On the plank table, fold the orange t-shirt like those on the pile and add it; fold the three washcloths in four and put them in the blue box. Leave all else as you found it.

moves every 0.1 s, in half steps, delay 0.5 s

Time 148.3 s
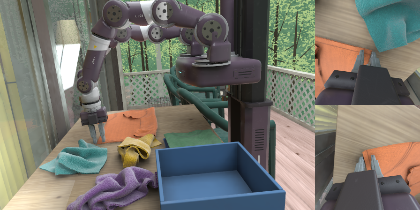C515 R413594545504600503583495556022e461490547 L436593472505600501401505488022e471478467

R507506503
R506506501500500500497 L506506501500500500497
R507506503 L507506500
R507506503 L507506500500500500497
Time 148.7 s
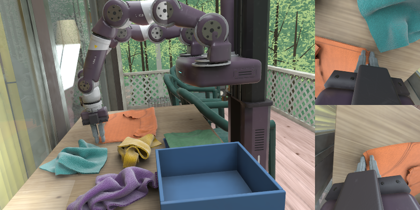C515 R413594546504600503583495556015e461490547 L437593472505600501401505488014e471478467

hold
R508506502 L507506500
hold
R507506503 L507504500
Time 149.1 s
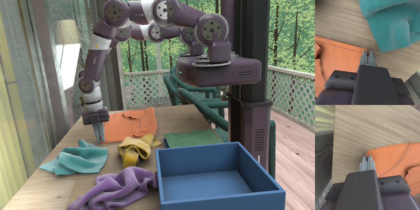C515 R414594546504600503583495556005e461489548 L438593472505600501401505488006e471477467

L507506500
hold
hold
hold
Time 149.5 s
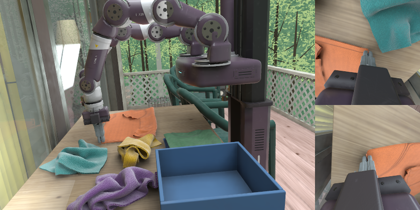C515 R414594547504600503583495556004e461488548 L439593472505600501401505488002e471477468

hold
R512490500498500504500 L507498500499500503500
R517474501497500507500 L510492501500500507500
R520464502496500509500 L508488502499500510500
R520464502496500509500 L507486500499500510500
R518464503498500508500 L504486500498500513500
R518466503498500508500 L504486500497500511500
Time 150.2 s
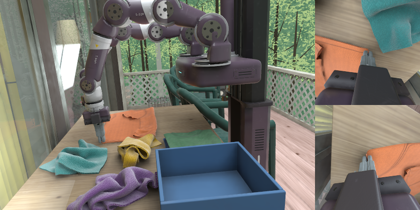C515 R414594547504600503583495556004e461488548 L439593472505600501401505488002e471477468

R522470501498500508500 L509490499499500510500
R524476501499500510500 L510492501499500510500
R527480502499500510500 L510494501499500510500
R527480502500500507500 L510494501498502508500
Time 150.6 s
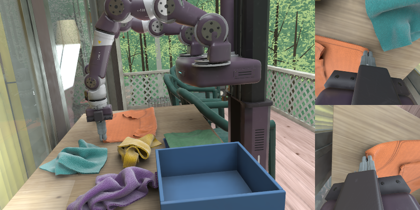C515 R418588547497600500583502556004e464476549 L440591473499600500401499487002e473472468

R527480502500500507500 L510494501498502508500
R526480500501500509500 L508492502501500509500
R526478500499500510500 L508492502501500509500
R529480501498500508500 L510494501499502510500
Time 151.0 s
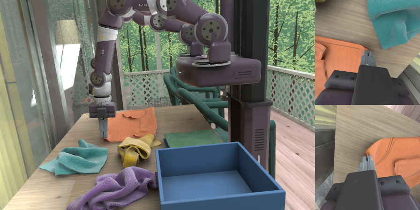C515 R422581548490600499583509556004e467466550 L442588473490600499401490487002e476468469

R532486502500500507500 L512496500499502510500
R531490500500500507500 L512498500499500510500
R528494499498500508495 L510498501500500507500
R524496501498500508500 L510498501499502506500
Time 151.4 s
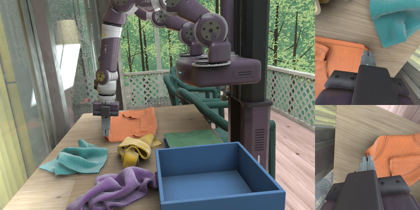C515 R428576548483599499582514556004e471458550 L443587473484599499402484488002e478466469

R527496502497500507500 L510500501499502506500
R530496503497500507500 L512500500498500508500
R532496502498500508500 L512498500499500510500
R533494501499500510500 L512498500499502510500
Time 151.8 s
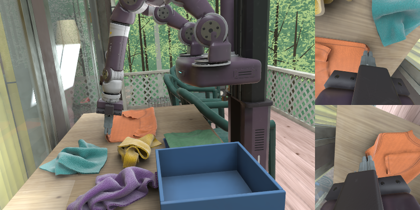C515 R434572548477597499581520556004e475452550 L445585473477597499403477489002e487466469

R532496502500500507500 L512500500501502509500
R517498501500500504500e654550506
R507502500
Re649554505 L500500500498500501500
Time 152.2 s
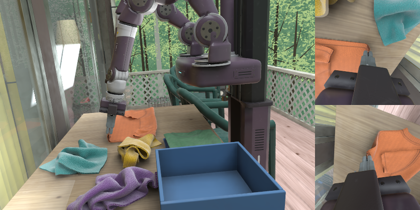C515 R439571548472596498580525555003e478450550 L447585473472596498405472490002e495468468

Re650554506
Re650554506
Re650554506
Re650554506 L500502500
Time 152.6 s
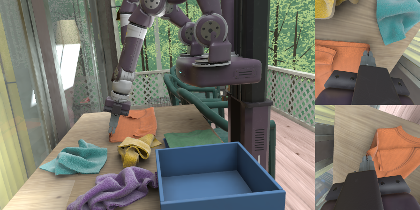C515 R445570549467594498578529555003e479448551 L449584473466594498406466491002e503471467

Re650554506
Re650554506
R501498502e650554506
Re651554508
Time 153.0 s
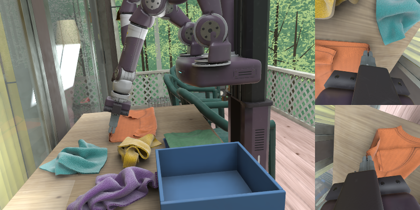C515 R445570549466594498578529555003e480448551 L449584473466594498406466491002e503471467

Re651554508
Re651554508
Re651554508
Re651554508
Re651554508
Re651554508
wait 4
R500502500 L499502498
R496502500 L494502499 B498500500
R490500499 L490500499 B495500500
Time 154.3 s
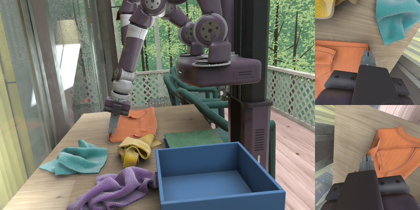C515 R445570549466594498578529555003e480448551 L449584473466594498406466491002e503471467

R487500498 L487500498500500500500 B492500500
R483500499 L483500499 B489500500
R477500498 L477500498 B488500500
R475500497 L475500497 B487499500
R473500498 L473500498 B486499500
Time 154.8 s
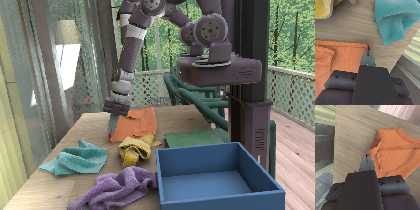C515 R444570549466594498578529555003e480448551 L448585473466594498406466491002e503471467

R473502498 L471500499 B485500500
R473500498 L473500498 B485500500
R472500496 L472500496 B485500500
R473500498 L473500498 B486500500
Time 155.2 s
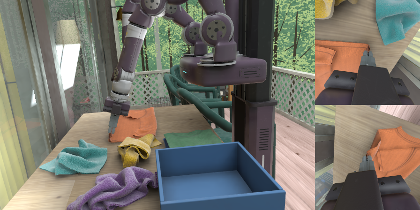C515 R445570549466594498578529555003e483449551 L449584473466594498406466491002e503471468

R477502498 L476500499 B487500500
R480500498 L479500496 B489500500
R483500499 L483500496 B491500500
R486500499 L487502498 B493500500
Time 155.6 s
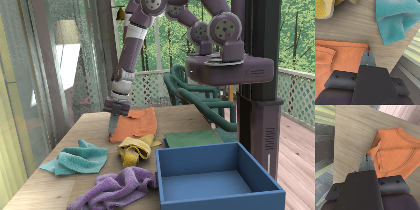C515 R444570549466594498578529555003e488450551 L449584473467594498406466491002e503471469

R493502500 L491502501 B496500500
hold
hold
hold
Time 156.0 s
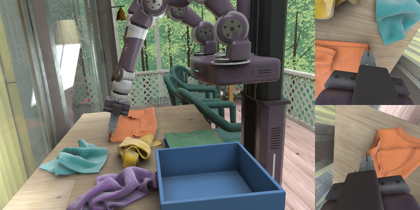C515 R445570549466594498578529555003e492452551 L449584473466594498406466491002e504471469

hold
hold
hold
hold
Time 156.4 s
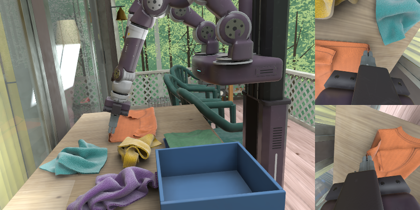C515 R444570549466594498578529555003e494452551 L449584473466594498406466491002e504471469

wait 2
Le515510498
Le524516497
Le524516497
R510502501499500503500 L506502501504502502500
R524504501500500507500 L508502502508502505500
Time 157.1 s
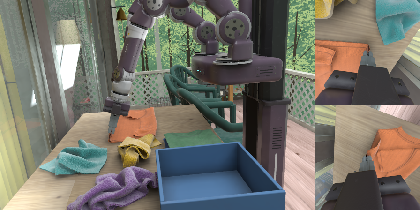C515 R444570549466594498578529555003e494452551 L449584473466594498406466491002e504471469

R532504502502500511500 L510500501510504505500
R534504502501500509500 L512500500509504506500
R530506503499500510500 L511502498506502506500
R530510503499500510500 L510502501502502508500
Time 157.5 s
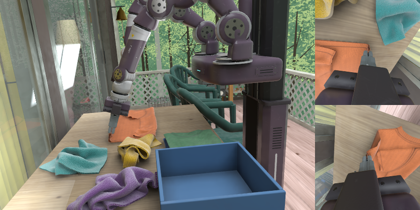C515 R445570549466594497578530555003e493452551 L449584473466594498406466491002e508474468

R530512503499500510500 L508502502502502511500e526508496
R529510501499500510500 L510502501502502511500
R529510501501500509500 L509502499501502509500
R527510502501500509500e497506499 L507502500501502509500e524510497
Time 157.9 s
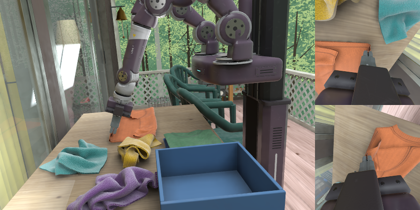C515 R451571549460592498576534555003e495451551 L451585473462593505408463491002e506471467

R527512502498500508500 L508504502499500510500
R524516501498500508500 L510504501497498511500
R524518501499500510500 L512504500496498512500
R524520501499500510500 L510506501495500510500e498500508
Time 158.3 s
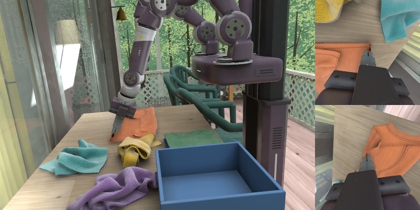C515 R457573550453588497573540555003e495453552 L452585474456590507410457492002e510472466

R524518501499500510500 L510508501495498510500
R524518501499500510500 L512508500495498510500
R524520501499500510500 L511506498495498510500
R522524501501500509500 L509506499496498512500
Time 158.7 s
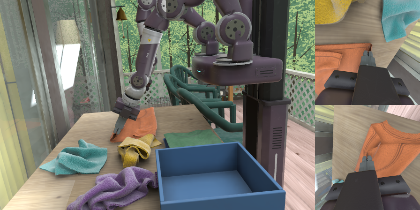C515 R462575550448585497570545555003e493456552 L454585474449586506414450492002e515475466

R520526502501500509500 L510508501496498512500
R519526500499500510500 L510508501495498510500
R519524500499500510500 L510510501495500510500
R520524502499500510500 L510508501495500510500
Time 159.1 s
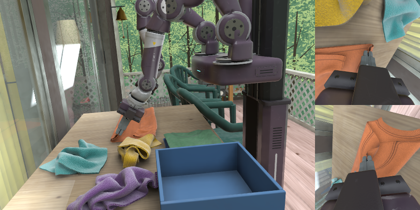C515 R467579550442581496567550555003e490463552 L456586474443582502418443493002e516475468

R515518502500500507500 L507504500495498508500e495508510
Re513514502
R502502499
hold
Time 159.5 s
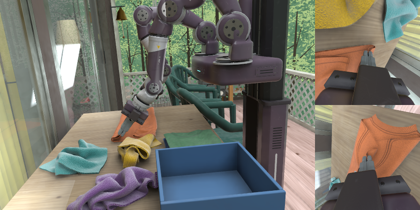C515 R471584551436577496563555554003e487473552 L458588474437577498423437494002e516478470

hold
hold
R500502500 L502502499
R501504497
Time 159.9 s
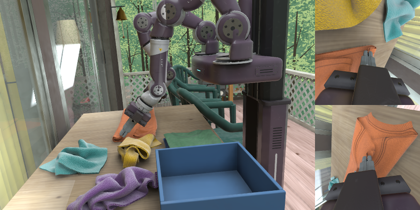C515 R474587551433574496561558554003e486480553 L459589474434575495426433496002e516479472

hold
hold
hold
R499498498499502494510 L498498501504502495510
R498494497497504488517 L497496502507504489518
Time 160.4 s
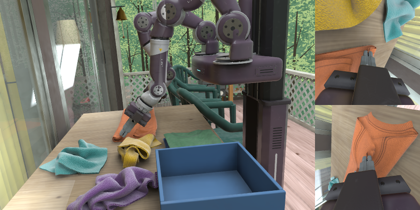C515 R474587551434575496561557554003e487480553 L459589474434575496426433496002e516479472

R497494495498504485500 L497494499509504485500
R498494497498504485508 L499494498509502485505
R501496497495508484500 L498498501508502486500
R502500499494510483507 L501502502507502484505
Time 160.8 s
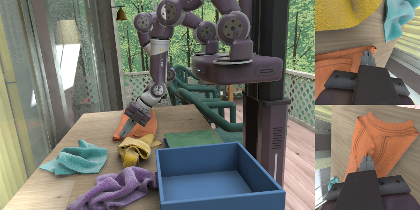C515 R474588550434575496562557554003e487480552 L459589474434575496425434495002e516479472

R502502499494512483500 L504504500508502483500
R502502496495512484505 L504502500507502484503
R502502496495512484500 L504502500502502485500
R503502498493512485505 L503504498499502487503
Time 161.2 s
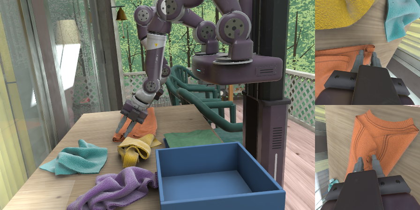C515 R473586550442582497569551551028e488473551 L458587474442582502419442493025e515476469

R501500497494512487500 L503504501499500487500
R501502497496512486500 L503504501498500485500
R501502497495514484500 L503502501495500484500
R502502499497514483503e504492500 L503502501495500484500e480494505
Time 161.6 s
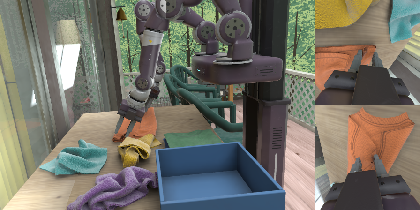C515 R473586549453588498580544542040e489468550 L458587474452588507412453492033e515474466

R500500500497514483500 L503502501495500484500
R501502497497516483500 L502502499497498483500
R501502497497516483500 L500502500497498483500
R501502497497516483500 L501502502497500483500
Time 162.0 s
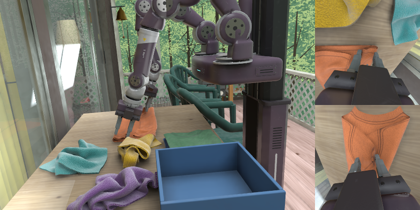C515 R473586549462593498587536532045e490464550 L459588474462592506407463493036e512473466

R500502500498516485500 L501502502495500484500
R500502500498514485503 L501502502496500486500
L503500501498500492500
R500500500499502498500 L502500499
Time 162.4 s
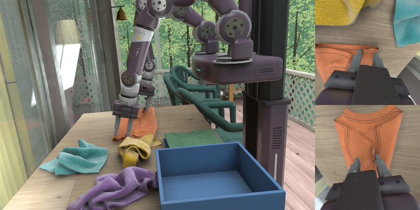C515 R473587548474597499594525521048e490462549 L459588474474597503404474494036e508473468

R503500501500502500500
hold
hold
hold
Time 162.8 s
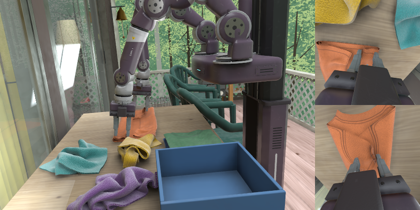C515 R472587548485599499598515510051e490461549 L459589474485599500401485494036e505474469

R504504500500498488500 L503490501502504499500
R509506499500498477500 L506480501502506499500
R512506500501500471500 L507476500502508499500
R512504500501500471500 L509478499502508499500
